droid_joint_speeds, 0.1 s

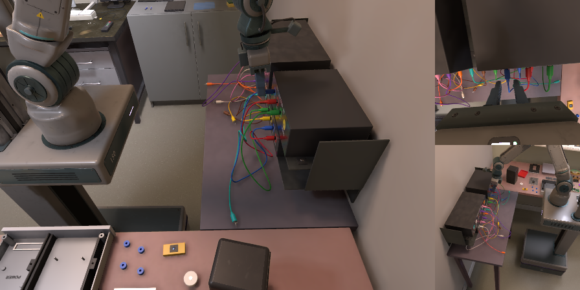R joints 4 25 15 108 -12 40 -163, 565 70 1035, 15 0 -99, 2 -100 0, 26. Torso joints 580. Base. Camera 477 -540 1427, -4 71 -70, 100 1 -4

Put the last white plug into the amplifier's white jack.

[-0.39, -0.34, -0.06, 0.44, 0.12, -0.05, 1.06, 0.76, -0.001, 0.000, 0.000, 0.00]
